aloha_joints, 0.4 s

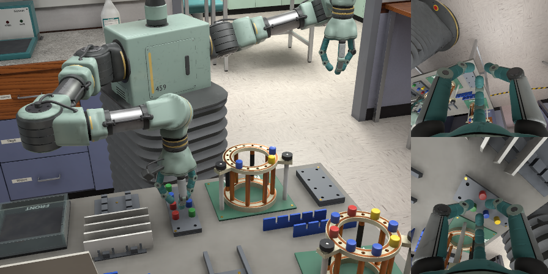R joints 89 41 -91 119 -126 108 59, 426 -170 70, 0 0 -100, -96 27 0, 25, tips 0 -20 146, 18 10 147, -17 10 146. L joints 120 74 -89 111 -134 152 60, 361 417 269, 0 0 -100, 14 99 0, 22, tips 0 19 147, 16 -10 146, -16 -9 147. Torso joints 294. Base. Camera 1258 -588 730, -76 46 -47, 53 85 -3
[2.094, 1.297, -1.551, 1.943, -2.335, 2.649, 1.050, 0.15, 0.000, 0.019, 0.147, 0.016, -0.010, 0.146, -0.016, -0.009, 0.147, 1.557, 0.723, -1.590, 2.081, -2.201, 1.883, 1.028, 0.18, 0.000, -0.020, 0.146, 0.018, 0.010, 0.147, -0.017, 0.010, 0.146, 0.294, 0.000, 0.000, 0.000]

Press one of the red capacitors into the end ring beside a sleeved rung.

[2.094, 1.296, -1.551, 1.943, -2.335, 2.649, 1.050, 0.15, 0.000, 0.019, 0.147, 0.017, -0.010, 0.146, -0.016, -0.009, 0.147, 1.480, 0.752, -1.623, 2.088, -2.263, 1.821, 1.041, 0.18, 0.000, -0.020, 0.146, 0.018, 0.010, 0.146, -0.017, 0.010, 0.146, 0.294, 0.000, 0.000, 0.000]
